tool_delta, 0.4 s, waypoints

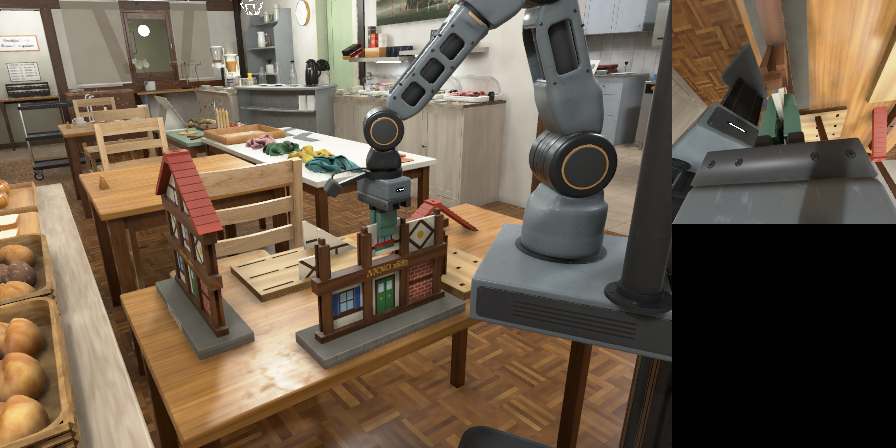R 78 310 843, 0 100 0, -53 0 85, 5. Base. Camera 521, -1 33 94, 100 4 0

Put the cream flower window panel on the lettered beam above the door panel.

R500500514500500500517 B500500500
